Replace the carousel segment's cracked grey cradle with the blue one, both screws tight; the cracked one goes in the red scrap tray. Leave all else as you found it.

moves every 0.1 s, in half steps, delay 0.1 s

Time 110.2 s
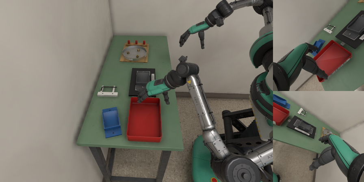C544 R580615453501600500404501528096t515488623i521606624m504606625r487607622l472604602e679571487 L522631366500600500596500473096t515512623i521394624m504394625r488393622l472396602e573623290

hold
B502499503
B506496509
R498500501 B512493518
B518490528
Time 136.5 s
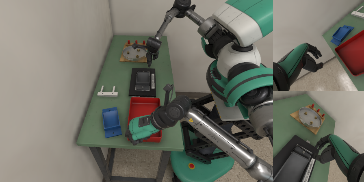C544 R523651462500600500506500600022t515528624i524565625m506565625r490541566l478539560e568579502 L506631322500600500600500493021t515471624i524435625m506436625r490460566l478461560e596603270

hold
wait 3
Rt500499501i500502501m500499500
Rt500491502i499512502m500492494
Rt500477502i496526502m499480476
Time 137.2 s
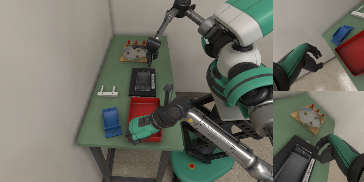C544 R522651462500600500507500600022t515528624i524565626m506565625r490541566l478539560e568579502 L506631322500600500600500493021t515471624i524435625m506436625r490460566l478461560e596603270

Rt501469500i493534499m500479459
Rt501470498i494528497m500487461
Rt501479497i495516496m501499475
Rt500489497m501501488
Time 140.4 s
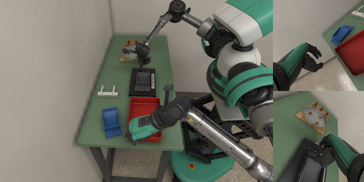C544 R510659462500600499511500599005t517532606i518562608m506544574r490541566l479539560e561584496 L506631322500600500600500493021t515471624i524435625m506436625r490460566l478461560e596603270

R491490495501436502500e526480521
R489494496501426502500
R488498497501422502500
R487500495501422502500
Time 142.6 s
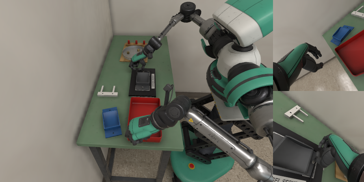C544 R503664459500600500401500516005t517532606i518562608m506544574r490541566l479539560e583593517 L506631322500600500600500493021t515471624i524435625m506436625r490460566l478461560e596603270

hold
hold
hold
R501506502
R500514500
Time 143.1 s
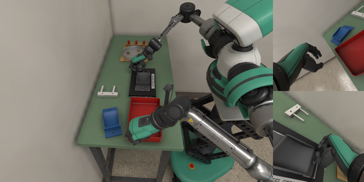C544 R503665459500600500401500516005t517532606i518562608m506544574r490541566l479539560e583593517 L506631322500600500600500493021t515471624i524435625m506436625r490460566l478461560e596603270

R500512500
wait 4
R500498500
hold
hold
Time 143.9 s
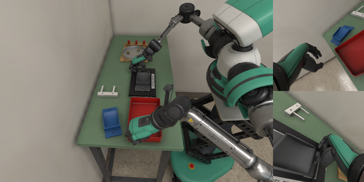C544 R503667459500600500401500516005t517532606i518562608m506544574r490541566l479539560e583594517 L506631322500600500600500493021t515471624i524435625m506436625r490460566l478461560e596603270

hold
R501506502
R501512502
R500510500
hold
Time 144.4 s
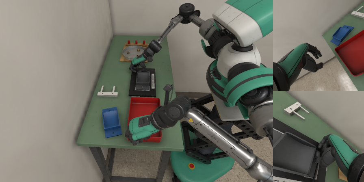C544 R503668459500600500401500516005t517532606i518562608m506544574r490541566l479539560e583594517 L506631322500600500600500493021t515471624i524435625m506436625r490460566l478461560e596603270

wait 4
R502502499
hold
hold
Rt500503500i500497500
Rt500505500i500495500
hold
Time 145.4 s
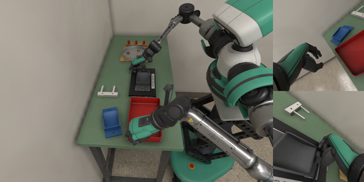C544 R503668459500600500401500516003t517534606i518560608m506544574r490541566l479539560e582594517 L506631322500600500600500493021t515471624i524435625m506436625r490460566l478461560e596603270

Ri500495500
Ri501495500
Ri501495500
Rt500501501i501496500
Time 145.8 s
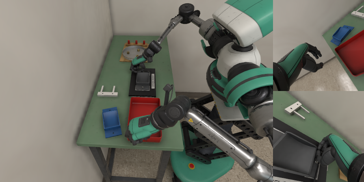C544 R503669459500600500401500516000t517538606i519555608m506544574r490541566l479539560e582594517 L506631322500600500600500493021t515471624i524435625m506436625r490460566l478461560e596603270

Rt500498500i500499499
Rt501501498i500498498m500500498r500500498l500500498
Rt501502498i500497498m500500497r500500497l501500497
Rt501504498
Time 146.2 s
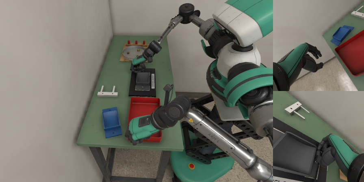C544 R503669459500600500401500516000t518537606i519553607m506544573r490541565l478539559e582594517 L506631322500600500600500493021t515471624i524435625m506436625r490460566l478461560e596603270

Rm500500497r500500497l501501497
Rm500500497r500500497
Ri501497498m500500497l500500498
Rm500500497r500500497l500500498
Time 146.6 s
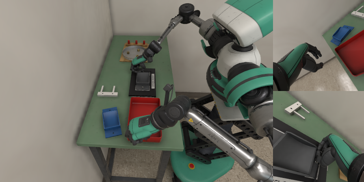C544 R503669459500600500401500516000t518537606i519553608m507544570r490541562l479540556e582594517 L506631322500600500600500493021t515471624i524435625m506436625r490460566l478461560e596603270

Rt500505498i501496498m500500497l500500498
Rt500506497i500495497m500500497r500501497l500501498
Rm500500497l500501498
R500496500i501494497m500500497r500501498l500501498
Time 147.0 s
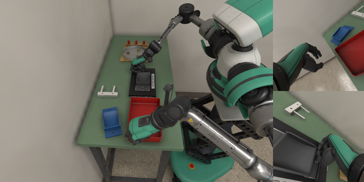C544 R503669459500600500401500516000t517537606i519553608m507544566r490541559l479540553e582594517 L506631322500600500600500493021t515471624i524435625m506436625r490460566l478461560e596603270

R500490500t501506497m500501498r500501498l500501498
R500484500m500501498
R500484500l500501499
Rr499501499
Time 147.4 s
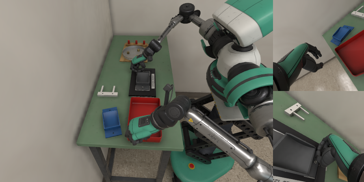C544 R503666459500600500401500516000t518537606i519552608m507545563r490542557l478541551e583594517 L506631322500600500600500493021t515471624i524435625m506436625r490460566l478461560e596603270

hold
R501498502
hold
hold
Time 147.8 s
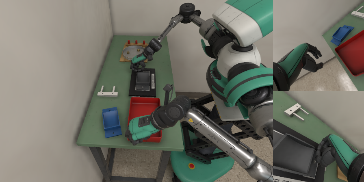C544 R503666459500600500401500516000t518537606i519552608m507545563r490543556l478542551e583594517 L506631322500600500600500493021t515471624i524435625m506436625r490460566l478461560e596603270

hold
R502488499
R501476497
R499466494e503484496
R498462487500498500500e497482495
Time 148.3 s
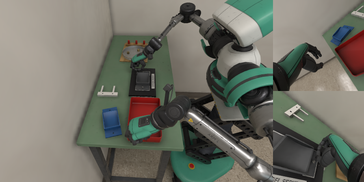C544 R503663459500600500401500516000t518537606i519552608m507545563r490543556l478542551e584593517 L506631322500600500600500493021t515471624i524435625m506436625r490460566l478461560e596603270

R496472473500496500500e486484489
R492486461499494498500e473486482
R492494455499492498500e470486479
R492498451499492498500e466490476
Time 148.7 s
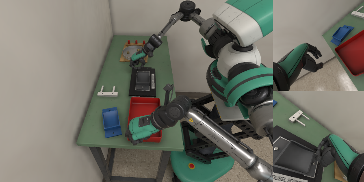C544 R502657454500600500401500514000t518537606i519552608m507545563r490543556l478542551e581590515 L506631322500600500600500493021t515471624i524435625m506436625r490460566l478461560e596603270

R492500451498492501500e468490475
R493502452498492501500
R496506469
R497506486500498500500
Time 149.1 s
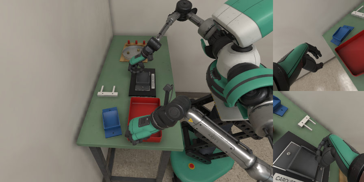C544 R500658444501600499400501507000t518537606i519552608m507545563r490543556l478542551e574587510 L506631322500600500600500493021t515471624i524435625m506436625r490460566l478461560e596604270

R500506496
hold
R500500500
hold
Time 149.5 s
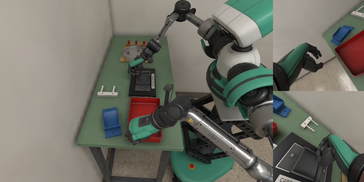C544 R500659441501600499400501507000t518537606i519552608m507545563r490543556l478542551e572588508 L506631322500600500600500493021t515471624i524435625m506436625r490460566l478461560e596604270

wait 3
R501506502500502500500
R499512503500504500500
R498512501501504502500
R498506501
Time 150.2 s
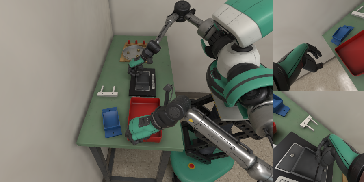C544 R500661442501600499400501508000t518537606i519552608m507545563r490543556l478542551e572588508 L506631322500600500600500493021t515471624i524435625m506436625r490460566l478461560e596604270

R500502500
R500500500
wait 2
Rt500503498i500497498
Rt500499500i500499500
Ri500501500
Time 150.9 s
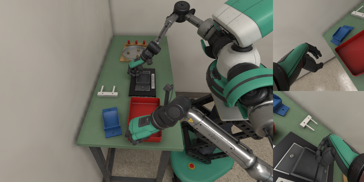C544 R499661442500600500400500509000t518537606i519552608m507545563r490543556l478542551e571588508 L506631322500600500600500493021t515471624i524435625m506436625r490460566l478461560e596604270

Rt500498500i500502500
Rt500498500i500503500
Rt500497500i499504500
Rt500492500i499510500m500499504r500500503l501498502
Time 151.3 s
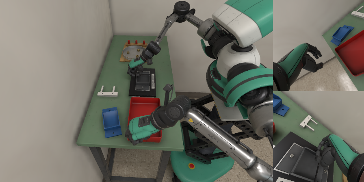C544 R499661442500600500400500509000t517536606i519554608m507545563r490543556l478542551e571588508 L506631322500600500600500493021t515471624i524435625m506436625r490460566l478461560e596604270

Ri499510500m500499506r500499504l500499503
Rt500496501m500500507r501497505l501498506
Rm500500506r500498506l500499504
Rm500500505r500500504
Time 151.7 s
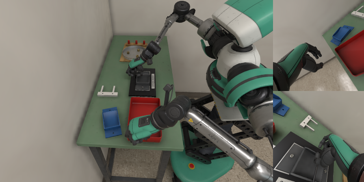C544 R499661442500600500400500509011t517528606i518564608m507544568r490541560l478540554e571588508 L506631322500600500600500493021t515471624i524435625m506436625r490460566l478461560e596604270

Rm500499504r500501503l500500502
Rr500500502
hold
Rl501500501
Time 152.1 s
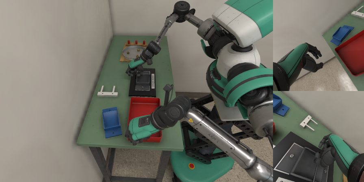C544 R499661442500600500400500509010t517529607i518565608m507543574r490541564l478540558e571588508 L506631322500600500600500493021t515471624i524435625m506436625r490460566l478461560e596604270

R500490500r500500501
R500466500l500500501
R502454499
R503462501l500499501
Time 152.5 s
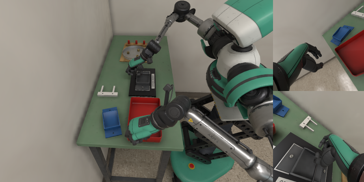C544 R499658442500600500400500509010t517529607i518565608m507543574r490540566l479540559e572588508 L506631322500600500600500493021t515471624i524435625m506436625r490460566l478461560e596604270

R501476502
hold
hold
R500500500
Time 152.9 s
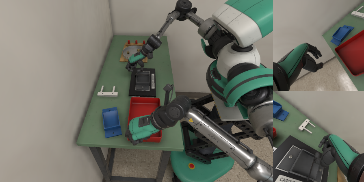C544 R500652442500600500400500509010t517529607i518565608m507543574r490540566l478539560e573586509 L506631322500600500600500493021t515471624i524435625m506436625r490460566l478461560e596604270

hold
hold
hold
Rt501496505i499506508m499501507
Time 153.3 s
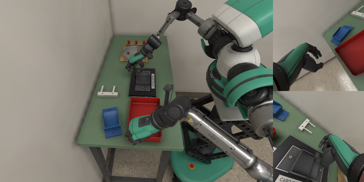C544 R500653442500600500400500509010t517529607i518565608m507543574r490540566l478539560e573586509 L506631322500600500600500493021t515471624i524435625m506436625r490460566l478461560e596604270

Rt500484515i500520516m498506526
Rt502470517i502533516m498531545
Rt500467511i504530508m498555543
Rt499475503i506520501m499549526
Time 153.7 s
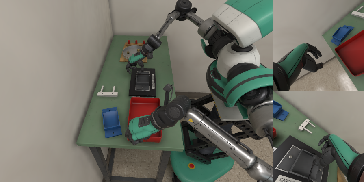C544 R499653442500600500400500509037t518514621i517585624m505549600r490540566l478539560e573586509 L506631322500600500600500493021t515471624i524435625m506436625r490460566l478461560e596604270

Rt497487499i505509498m503533506
Rt497494499i503504499m503517500
hold
R500496500500504500500t499506501i500493501m501495500
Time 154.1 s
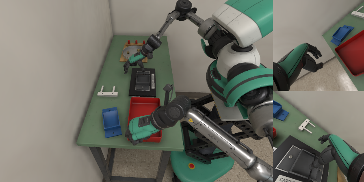C544 R499653442500600500400500509096t516489624i524605624m505601625r490540566l478539560e573586509 L506631322500600500600500493021t515471624i524435625m506436625r490460566l478461560e596604270

R503486501500514500500t499512501i500487501m500489500
R505478502500530500500t500515501i500485501m500489500e490478485
R512482503499558498500t500512500i500488500m500489500e475470467
R518490505497584499500t500511500i500488500m500488500e459478451
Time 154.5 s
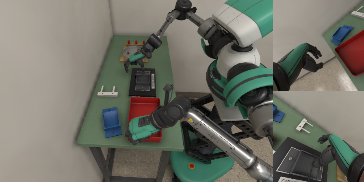C544 R500650442500600500402500520080t515499625i524593625m506595625r490540566l478539560e572584507 L506631322500600500600500493021t515471624i524435625m506435625r490460566l478461560e596604270

R519498506498598501500t500512500i500488500m500488500e452482443
R519502506500602500500t500512500i500488500m500488500e450488438
R519500506499602498500t500511500i500488500m500488500e452496439
R519502506499600498500t500509500i500488500m500488500e456506441
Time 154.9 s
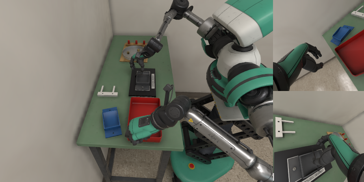C544 R504649444498600498437500578052t515513625i524579625m506581626r490540566l478539560e563580496 L506631322500600500600500493021t515471624i524435625m506436625r490460566l478461560e596603270

R518510505500592500500t500509500i500489500m500487500e467496445
R517522503502578499500t500510500i500495500m500494500e477484449
R508526503502546499500t500504500i500497500m500495500e486486462
R503528501500518500500t500504500e493494481
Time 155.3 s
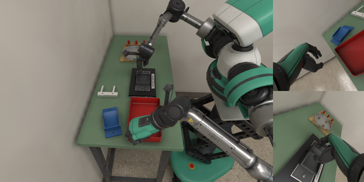C544 R507651445496600500499500600027t515524625i524566625m506567626r490540566l478539560e556579485 L506631322500600500600500493021t515471624i524435625m506436625r490460566l478461560e596603270

Rt500503499i500497499m500496499e497500495
R503504501t500508498i500495499m500495498r500500498l501501498
Rt500501500i501500500m500500499r500499500l501500500
R500500500i500502501m500502501r500500501
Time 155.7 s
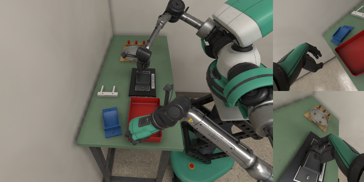C544 R508655445496600500507500600018t515530624i524563625m506563625r490540566l479539559e555578483 L506631322500600500600500493021t515471624i524435625m506436625r490460566l478461560e596604270

Rr500500501l500500501
Rm500501501
hold
hold
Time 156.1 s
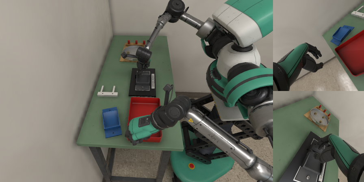C544 R508655445496600500507500600021t515529624i524565626m506565626r490540566l479539559e555578483 L506631322500600500600500493021t515471624i524435625m506436625r490460566l478461560e596604270

hold
hold
hold
hold
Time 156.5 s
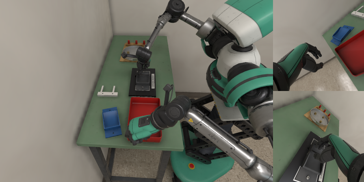C544 R508655445496600500507500600021t515529625i524565626m506565626r490540566l479539559e555578483 L506631322500600500600500493021t515471624i524435625m506436625r490460566l478461560e596604270

hold
hold
hold
hold
